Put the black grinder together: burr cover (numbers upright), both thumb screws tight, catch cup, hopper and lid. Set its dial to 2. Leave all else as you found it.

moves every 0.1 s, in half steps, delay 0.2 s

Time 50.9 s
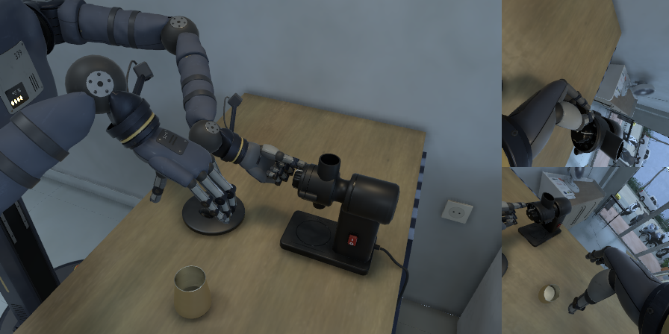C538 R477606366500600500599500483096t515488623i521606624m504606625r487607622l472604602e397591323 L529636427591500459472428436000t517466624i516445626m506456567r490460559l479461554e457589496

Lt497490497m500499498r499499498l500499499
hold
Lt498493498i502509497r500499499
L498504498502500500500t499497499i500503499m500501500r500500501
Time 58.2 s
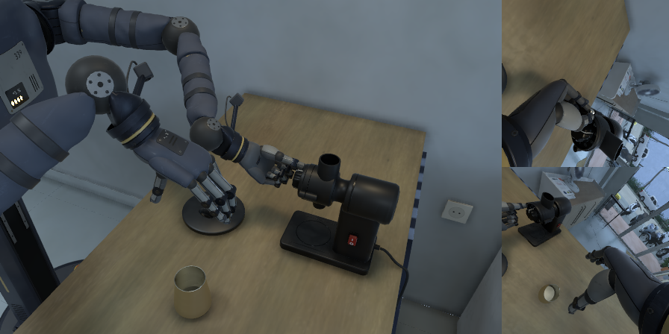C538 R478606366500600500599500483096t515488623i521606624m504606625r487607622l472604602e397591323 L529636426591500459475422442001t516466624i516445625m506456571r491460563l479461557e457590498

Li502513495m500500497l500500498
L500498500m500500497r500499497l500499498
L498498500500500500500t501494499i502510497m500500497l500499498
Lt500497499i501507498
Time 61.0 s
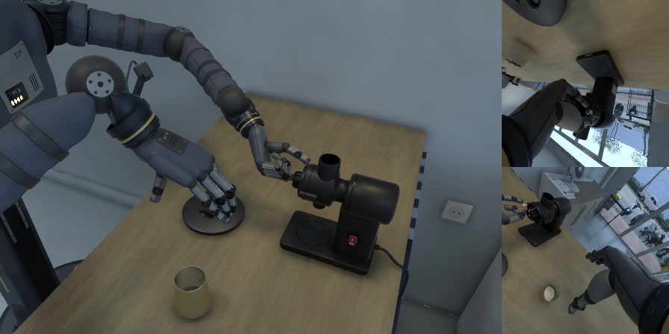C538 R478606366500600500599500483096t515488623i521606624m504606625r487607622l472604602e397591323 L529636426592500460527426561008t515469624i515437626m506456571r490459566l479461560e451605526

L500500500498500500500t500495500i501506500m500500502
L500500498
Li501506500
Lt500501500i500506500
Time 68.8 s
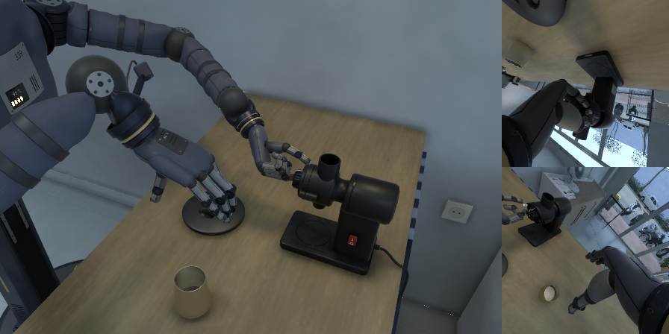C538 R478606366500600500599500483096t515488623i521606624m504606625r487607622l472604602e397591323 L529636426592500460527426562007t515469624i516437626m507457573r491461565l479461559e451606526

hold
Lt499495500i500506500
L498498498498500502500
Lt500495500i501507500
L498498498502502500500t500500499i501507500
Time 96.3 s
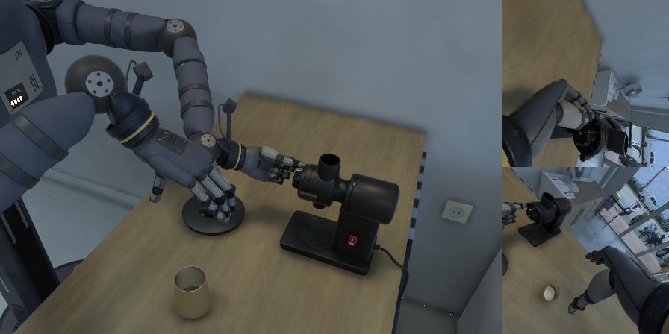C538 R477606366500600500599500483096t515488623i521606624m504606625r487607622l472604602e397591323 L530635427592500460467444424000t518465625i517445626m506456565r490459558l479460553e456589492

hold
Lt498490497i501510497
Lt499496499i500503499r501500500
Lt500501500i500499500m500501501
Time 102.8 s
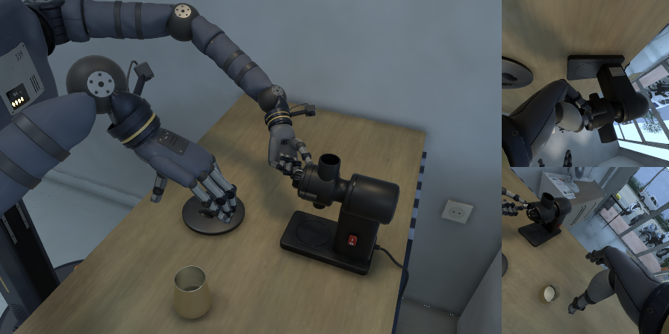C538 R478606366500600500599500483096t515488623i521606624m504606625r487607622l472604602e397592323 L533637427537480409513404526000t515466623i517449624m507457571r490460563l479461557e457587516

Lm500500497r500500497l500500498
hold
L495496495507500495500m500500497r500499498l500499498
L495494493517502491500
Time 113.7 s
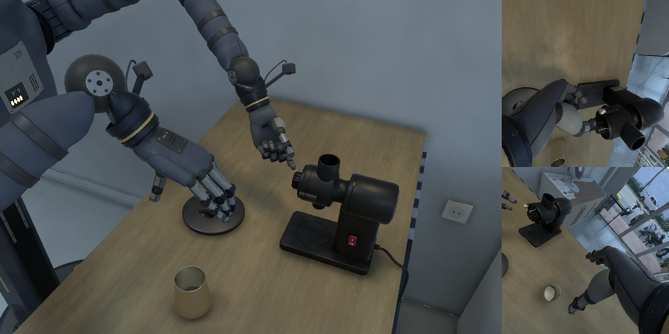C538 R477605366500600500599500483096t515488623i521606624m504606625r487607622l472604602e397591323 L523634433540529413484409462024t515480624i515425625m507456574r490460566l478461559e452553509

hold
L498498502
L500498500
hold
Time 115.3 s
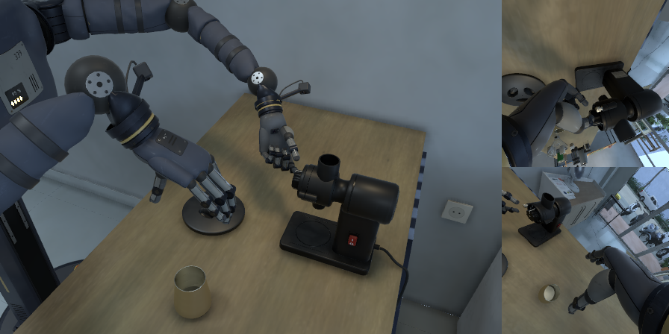C538 R477606366500600500599500483096t515488623i521606624m504606625r487607622l472604602e397591323 L526635430527499404499400500012t515471624i515434625m507456574r490460566l479461559e455587526

L506504491473506511500i498492502r500500501l500500501
L508502488477504510500m500500502
L510500486r500500501
L512500488496502501500
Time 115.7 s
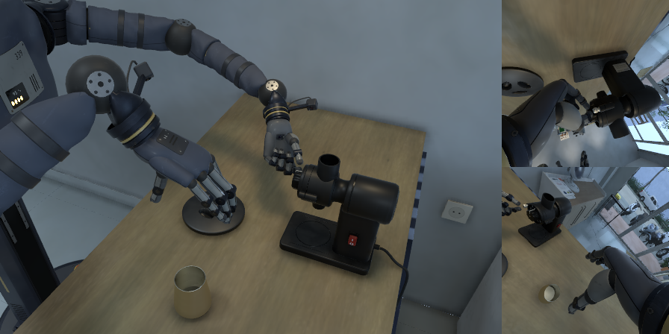C538 R478606366500600500599500483096t515488623i521606624m504606625r487607622l472604602e397591323 L528636429523481405509403522003t515466623i516440624m506456574r490460565l479461559e453600523

L512498488
L510498488
hold
L503496493
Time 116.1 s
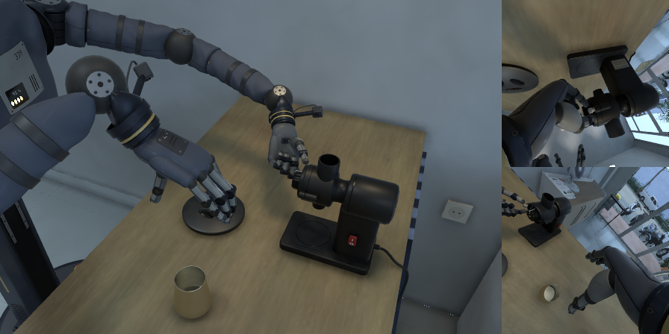C538 R478606366500600500599500483096t515488623i521606624m504606625r487607622l472604602e397591323 L530636426522476405511404527010t515471624i515436625m506456575r490460566l478461560e454603517

hold
hold
Lt500496500i500503500
Lt500495500
Li501503500
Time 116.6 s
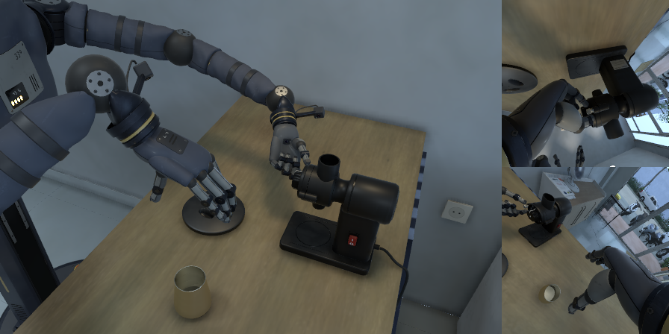C538 R477606366500600500599500483096t515488623i521606624m504606625r487607622l472604602e397591323 L531636426522476405512404527010t515471624i515436625m506456575r490460566l478461560e454603515

Lt500499500i501504500
Lt500501500i501505500
hold
Li501506500
Li501507500
Li501508499
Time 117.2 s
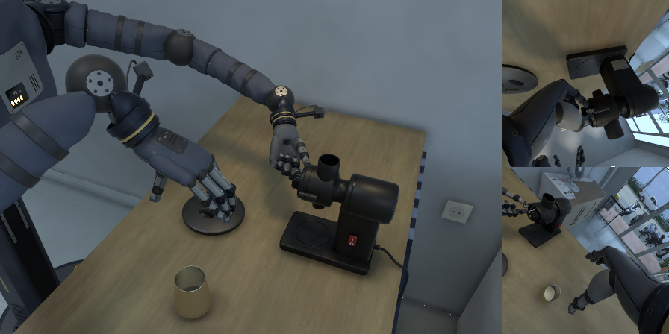C538 R477606366500600500599500483096t515488623i521606624m504606625r487607622l472604602e397591323 L531636426522476405512404527007t515469624i515437626m506456574r490460566l478461560e454603515

Li502510499
Lt500496499i501509497
Lt501485495i503520492m500500498r500500498l501500498
Lt503473490i506531485m500500497r500500497l501500497
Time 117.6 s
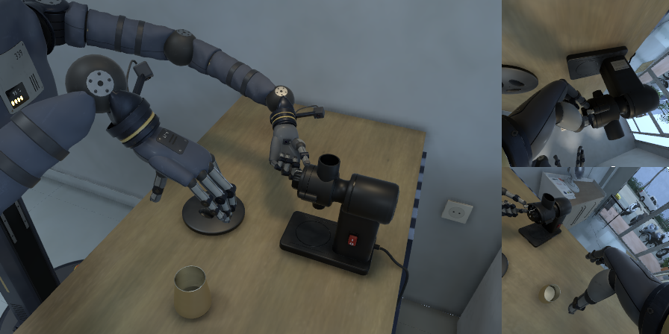C538 R477606366500600500599500483096t515488623i521606624m504606625r487607622l472604602e397591323 L531637426522477405512404526006t515469625i515440627m506456574r490460566l478461560e454603515

Lt505465484i508537479m500500497r500500497
Li507532481m500500497r500500497l501500497
Lm500500497r500500497
Li507532481m500500497r500500497l500500498
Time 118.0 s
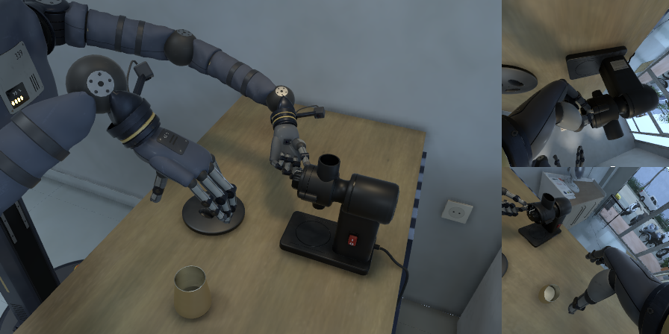C538 R478606366500600500599500483096t515488623i521606624m504606625r487607622l472604602e397591323 L531636426522476405512404527000t515466624i516447625m506456572r490460564l479461557e454603515

Lm500500497r500500497l500500498
hold
Lm500500497r500499497l500499498
hold
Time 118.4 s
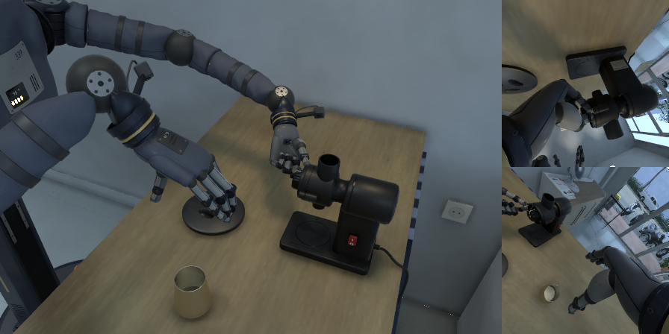C538 R478606366500600500599500483096t515488623i521606624m504606625r487607622l472604602e397591323 L531636426522476405512404527000t515465624i516447625m506456568r490460560l479461555e454604515

Lm500500497l500499498
L501492492509500496500
L501492494521500490500m500499498r499499499l500499499
L501490492524500488500
L499490492525500490500
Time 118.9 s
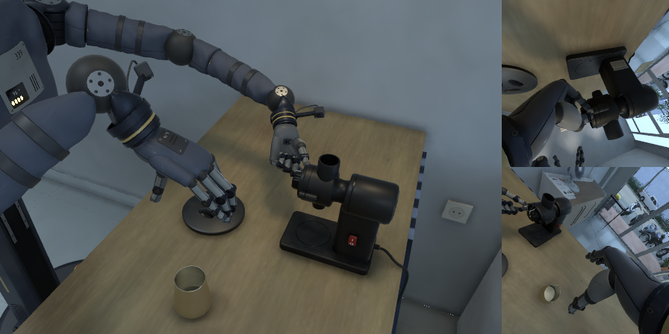C538 R478606366500600500599500483096t515488623i521606624m504606625r487607622l472604602e397591323 L531636426522478405511404524000t515465624i516447625m507456564r490459557l479459552e454602516

L499492492527500489500m500500499r500498499l500499499
L501492492526500487500
L498492490525500490500
L498492490525500490500
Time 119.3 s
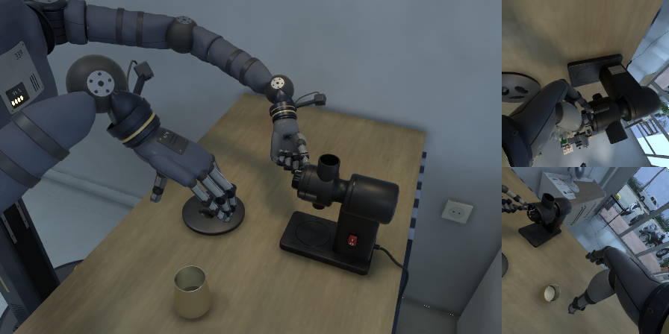C538 R478606366500600500599500483096t515488623i521606624m504606625r487607622l472604602e397591323 L531636426521495402503400506000t515465623i516447625m507455563r490458556l478458551e456594517

L500492490527500489500
Re500502500 L498494490527500489500e504446479
L498494490526500487500
L500494490526500487500
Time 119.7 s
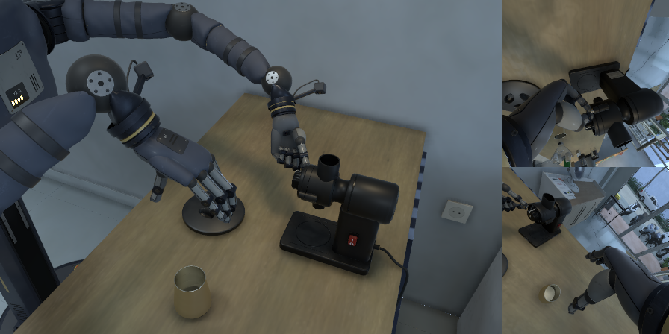C538 R478606366500600500599500483096t515488623i521606624m504606625r487607622l472604602e397591323 L531636426521511403495401488000t516465623i516446625m507455563r490457556l478458551e457585516

L498494490527500489500
L498496490525500490500t503469485i508534479
L500498490515500493500
hold
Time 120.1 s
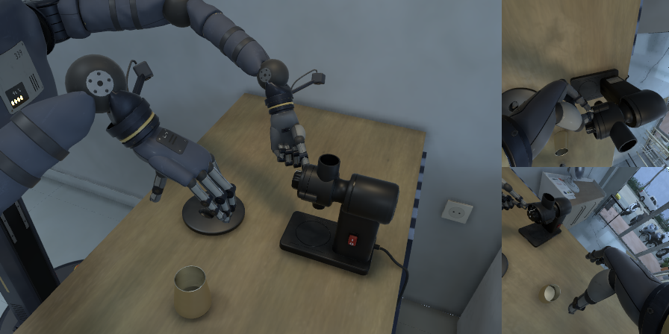C538 R477606366500600500599500483096t515488623i521606624m504606625r487607622l472604602e397592323 L531635426523527407487406469000t516464623i516446625m507455563r490457556l478458551e457575511

hold
hold
Lt501477490i505527486
Lt500492498i502510497
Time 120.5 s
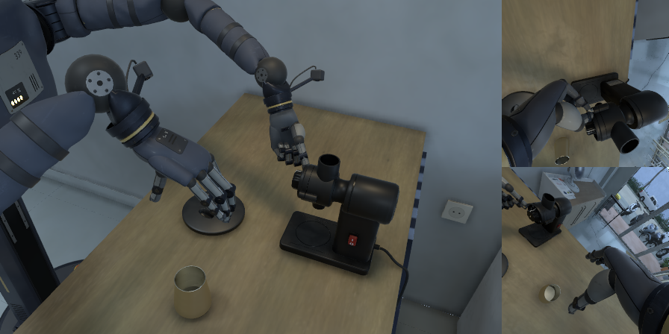C538 R477606366500600500599500483096t515488623i521606624m504606625r487607622l472604602e397592323 L531635426524533409484408463000t516464623i516446625m507455563r490457556l478458551e457572509

Lt500501500i500499500
Lt500503500i499499499
Lt500504500i499498499
Lt500505500i500497499
Lt500509502i499493500m500501505r500502503l500502503
Lt499510502m500501504l500501503
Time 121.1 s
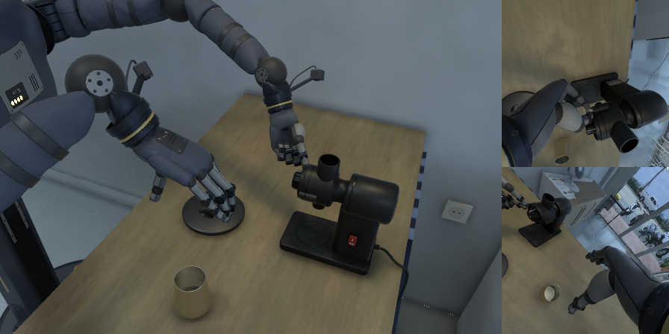C538 R477606366500600500599500483096t515488623i521606624m504606625r487607622l472604602e397592323 L531635426524533409484408463001t516465622i516442625m507455563r490457556l478458551e457572509

Lt499512503i499496500m500501507r500502507l501502506
Lt499513503r500500504l501501503
Lt499513503m500499504r500500503
Lt499514503m500500502r500500502l500500502
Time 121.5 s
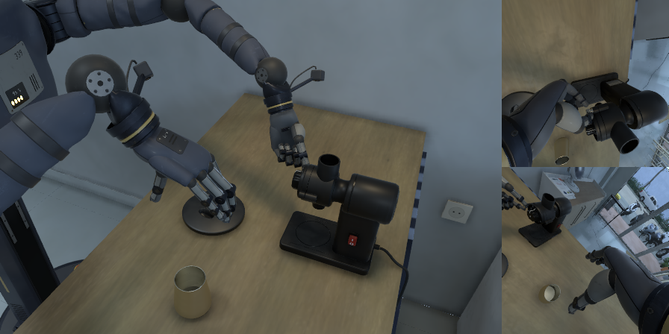C538 R477606366500600500599500483096t515488623i521606624m504606625r487607622l472604602e397592323 L531635426524533409484408463006t516466622i515436625m507456567r490459560l478460554e457572509

Lt499514503m499500502r500500502
Lm499500502r500500502
Lt500512502m500500502r500500502l500500502
Lt501511502m500500502
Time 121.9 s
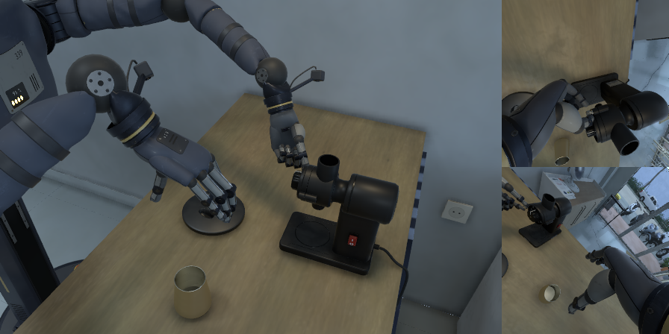C538 R478606366500600500599500483096t515488623i521606624m504606625r487607622l472604602e397592323 L531635427524533409484408463010t514471624i515435625m507456572r490459564l478460557e457572509

L498498490489500504500t502511502r500501501l501500501
L498502490473500511500l501501501
L501508496468500516500t501504500
L504506497466500514500t501501500
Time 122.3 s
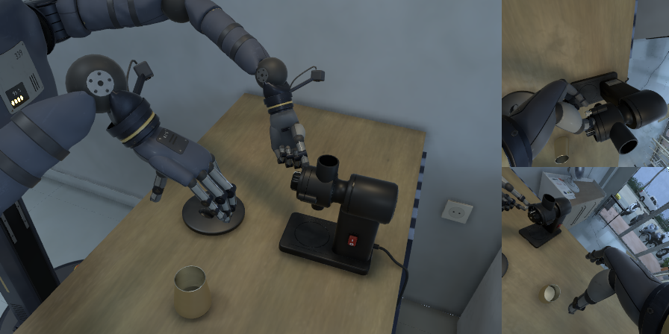C538 R477606366500600500599500483096t515488623i521606624m504606625r487607622l472604602e397591323 L531635426523530407485407466018t514479626i515435625m506456574r490459566l478460559e457573510

L502504500464500515500t500491499
L500504502464500515500t500489498
L498504502466500514500
L500506500466500514500t500495499
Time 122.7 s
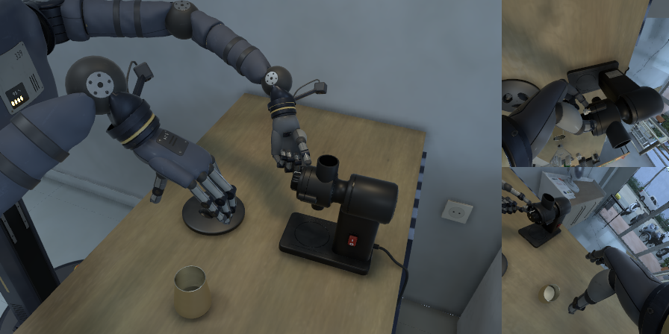C538 R478606366500600500599500483096t515488623i521606624m504606625r487607622l472604602e397592323 L531635424521508403496400491020t515480626i515435625m506456574r490460566l479461560e457586515

L500506498464500515500
L500506498464500515500
L499502496475500509500
Li500501500
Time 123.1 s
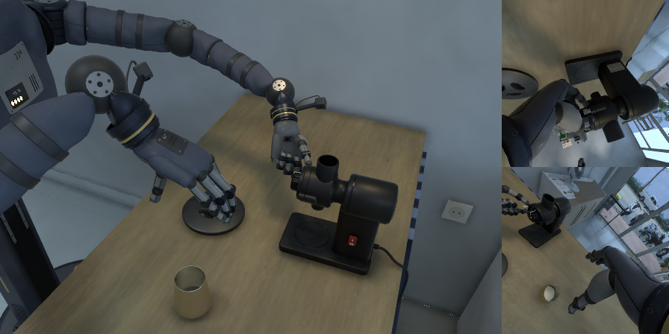C538 R478606366500600500599500483096t515488623i521606624m504606625r487607622l472604602e397592323 L531636425522485404507402517010t515471624i515435625m506456574r490460566l479461560e455599515

hold
hold
L493494495509500496500i500502500
L489492496517498493500
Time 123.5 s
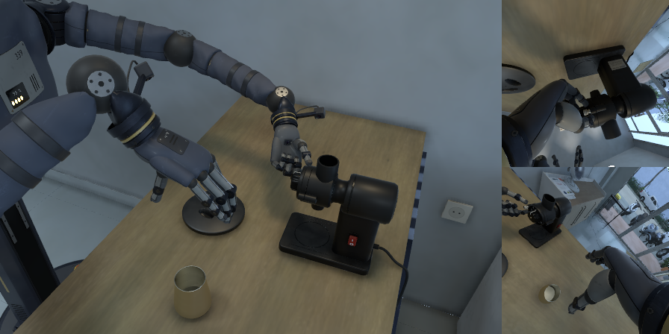C538 R478606366500600500599500483096t515488623i521606624m504606625r487607622l472604602e397592323 L532636425523476406511404527010t516471624i515434625m506456574r490460566l479461560e454604514

L487492496521496492500
L485494497521496492500i499502500
L491494497513498494500
hold
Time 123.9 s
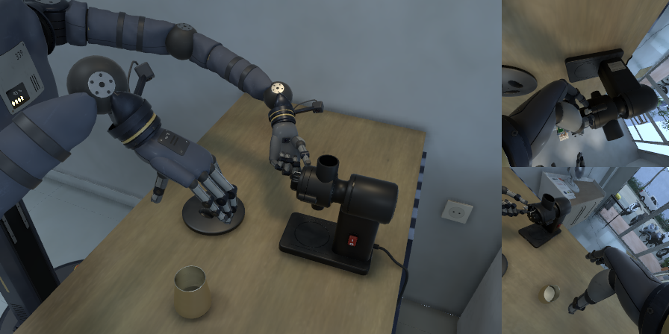C538 R478606366500600500599500483096t515488623i521606624m504606625r487607622l472604602e397592323 L530636425524484404507402518010t516471624i515436625m506456574r490460566l479461560e455599518

Li500502500
hold
hold
hold
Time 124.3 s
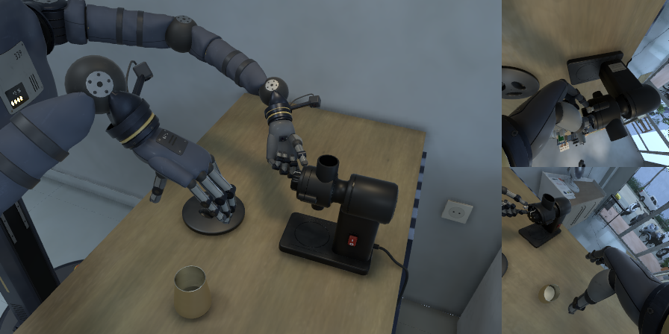C538 R478606366500600500599500483096t515488623i521606624m504606625r487607622l472604602e397592323 L529635425524489404504401512009t516471624i515436626m506456574r490460566l479461560e455596519

Lt500496500i501507500
L502500498500498500500
Lt499496500i501508499
L502496498t499496500i501510499
L502496498500500500500t500496500
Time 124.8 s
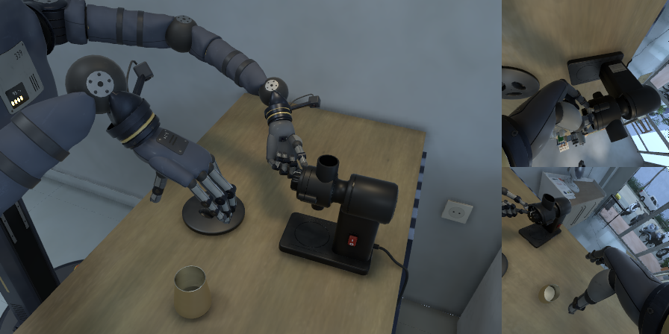C538 R478606366500600500599500483096t515488623i521606624m504606625r487607622l472604602e397592323 L529636425525490404504401512005t516467624i515439627m506456574r490460566l479461560e455596520

Lt500499499
Lt501490496i503515494m500500499r500500499l500499499
Lt503477490i505526487m500500497r500500497l500500497
Lt505466483i508537477l501500497
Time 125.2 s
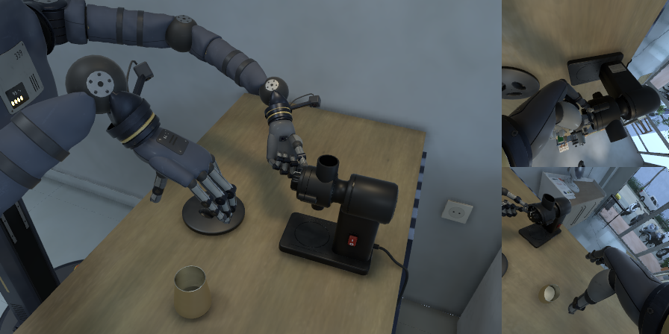C538 R478606366500600500599500483096t515488623i521606624m504606625r487607622l472604602e397592323 L529636425525490404505401511002t515466624i516442627m506456574r490460566l479461560e455596520

Li507535479m500500497r500500497l501500497
Lt505466484i507534480m500500497r500500497l501499497
Lt505466483m500500497
Lm500500497r500500497l500500498
L500496498500500498500m500500497r500499497l500500498
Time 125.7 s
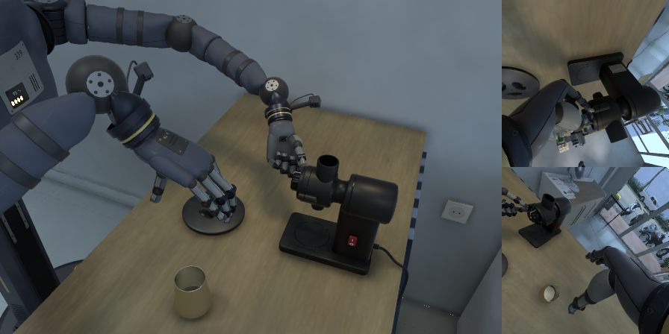C538 R478606366500600500599500483096t515488623i521606624m504606625r487607622l472604602e397592323 L529636425525490404505401511000t515465624i516445625m506456570r490460562l479461556e455595519

L499494496509500496500
L499492496517500493500m500500497r500499498l500499498
L500492498521500490500e508454490
L500494498523500490500
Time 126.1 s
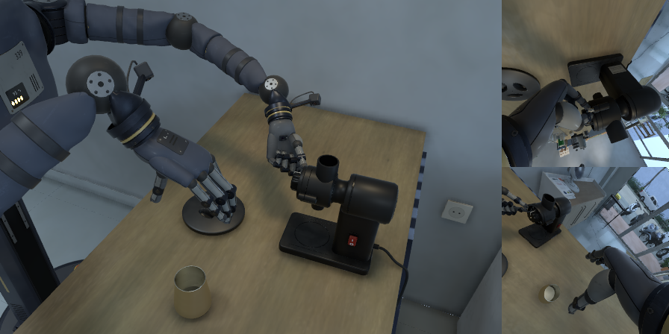C538 R478606366500600500599500483096t515488623i521606624m504606625r487607622l472604602e397592323 L529636425525495403503400506000t515464623i516445626m506456566r490459558l479460553e455594519

L500494498523500492500t504468484m500499498r499499499l500499499
L500494498523500492500
L500494498525500490500
L500494498525500490500t503469485r500499499
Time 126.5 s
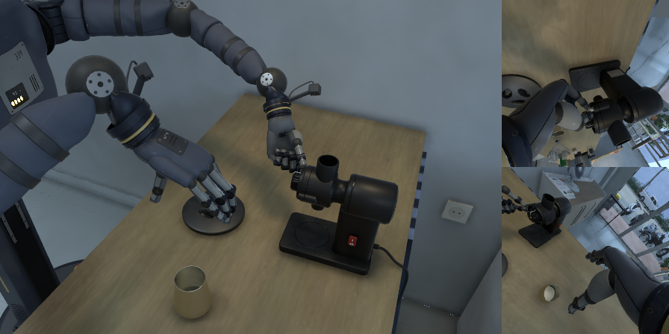C538 R478606366500600500599500483096t515488623i521606624m504606625r487607622l472604602e397592323 L529635425524509403496401490000t516463623i516444626m506455564r490459557l478459552e456584517

L502496498525500492500
L502496498525500492500
L501496496525500490500
L501498496523500492500t501471486i508537479r500499500
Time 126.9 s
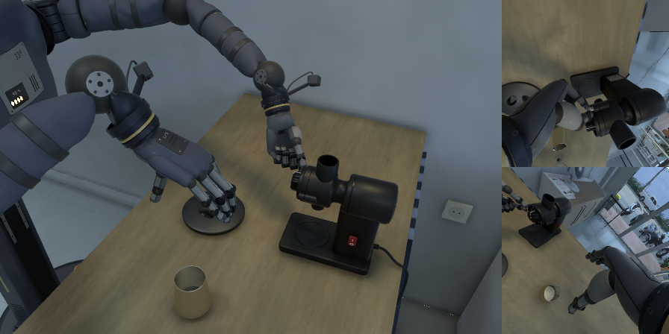C538 R477606366500600500599500483096t515488623i521606624m504606625r487607622l472604602e397592323 L529635425525524406490404473000t517462623i516443626m506455563r490458556l478458551e457575513

L502500498515498495500
hold
hold
hold
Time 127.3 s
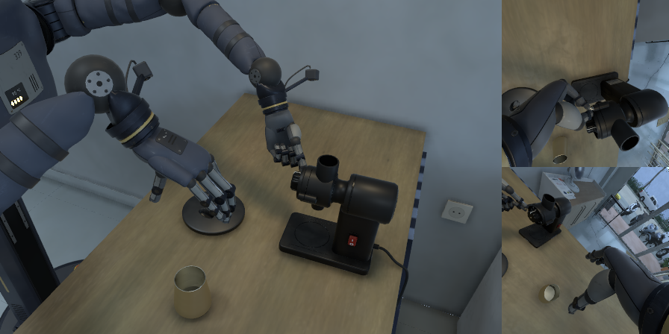C538 R477606366500600500599500483096t515488623i521606624m504606625r487607622l472604602e397592323 L529634425528533410485409462000t517461622i516442627m506455563r490457556l478458551e456568508

L502502500t500486495i504521492
L500502500t500499500i500500501
L500500502t500502500i499499500
L503500504t499503500i497498499
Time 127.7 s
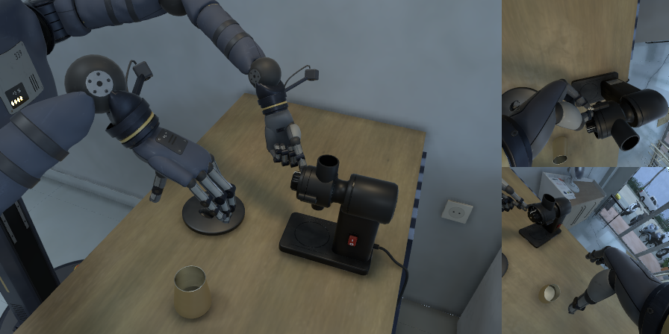C538 R477606366500600500599500483096t515488623i521606624m504606625r487607622l472604602e397592323 L529634425527534410485409462000t518461623i518441627m506455563r490457556l478458551e456568508

Lt500504500i499498499
L500502502498500500500t499508501i499493499m500500502r500501502l500501501
L498504500487500504500t498509501i499495499m500503504r500500504l500501504
L498506500473500511500t498509501i500498499m500500505r500501504l500501503
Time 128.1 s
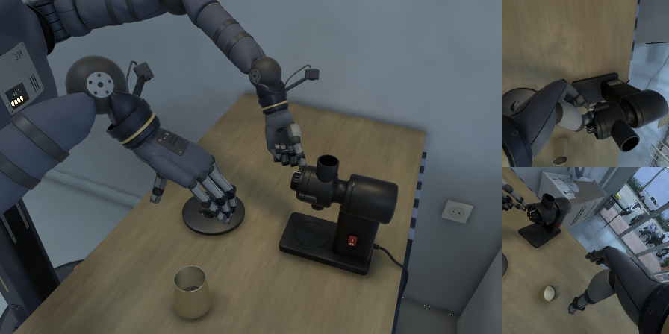C538 R478606366500600500599500483096t515488623i521606624m504606625r487607622l472604602e397592323 L529634425527534410485409461003t517465623i515438626m506455563r490457556l478459551e456567508

L500506500466502514500t497508502m500502505l501501505
L502506502464500515500t499500501m500500507r500503504l501501504
L502506502466500512500i500501500r500502504l501501504
L500506500466500512500t500497500m500499504r500501504l500500502
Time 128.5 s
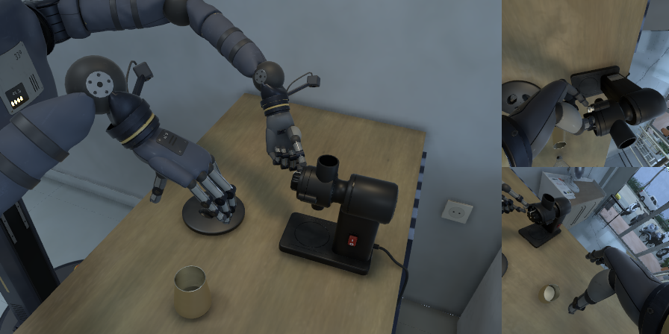C538 R478606366500600500599500483096t515488623i521606624m504606625r487607622l472604602e397592323 L529635425525518405493402480014t515474624i515435626m506457569r490458561l478460556e457576514

L500506500466500512500t500498500l500500501
L500506500468500512500r500500502l500500501
L500504502479500508500
hold
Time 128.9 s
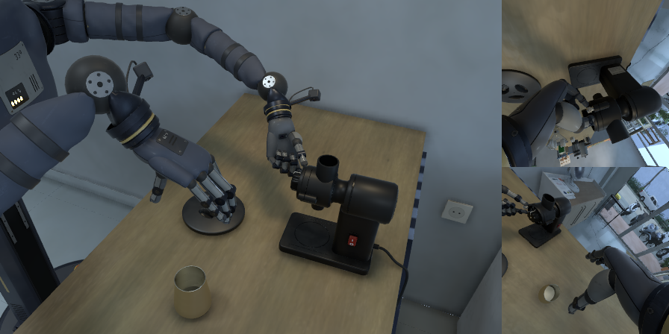C538 R477606366500600500599500483096t515488623i521606624m504606625r487607622l472604602e397592323 L529635425525496403502400505010t515471625i515435626m506457574r490460565l479461559e456590519

hold
hold
hold
L500500498
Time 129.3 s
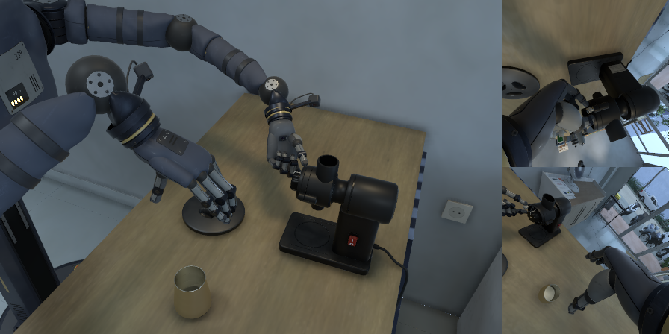C538 R478606366500600500599500483096t515488623i521606624m504606625r487607622l472604602e397592323 L529635425525490404505401511010t515471625i515435626m506457574r490460566l479461560e455595520

L501498496500502500500
hold
hold
Lt500495500i500505500
hold
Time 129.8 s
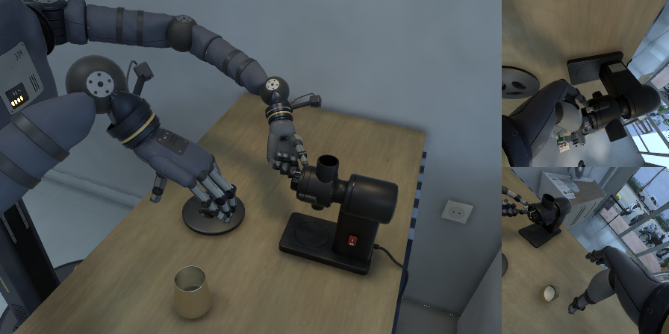C538 R478606366500600500599500483096t515488623i521606624m504606625r487607622l472604602e397592323 L530635425524490403505401511010t515471625i515435626m506457574r490460566l479461560e455595519

Lt500495500i501506500
Lt500495500i501508500
L500498498t500497500i501509499
Lt500500499i501511499
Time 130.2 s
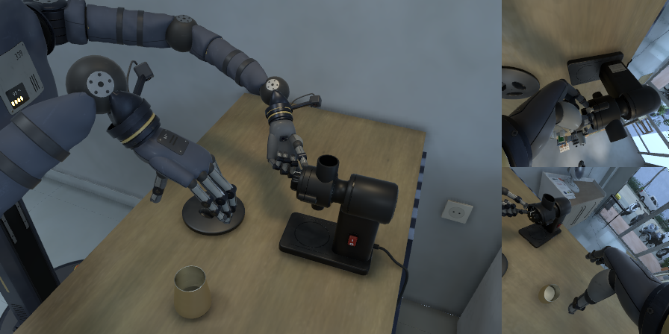C538 R478606366500600500599500483096t515488623i521606624m504606625r487607622l472604602e397592323 L530636425524490403505401511005t515466625i515437626m506456574r490460566l479461560e455595519

Lt500494498i501510497
Lt501483494i503520492m500500498r500499498l500500498
Lt503470488i506531485m500500497r500500497l501500497
Lt505462481i508537478m500500497r500500497
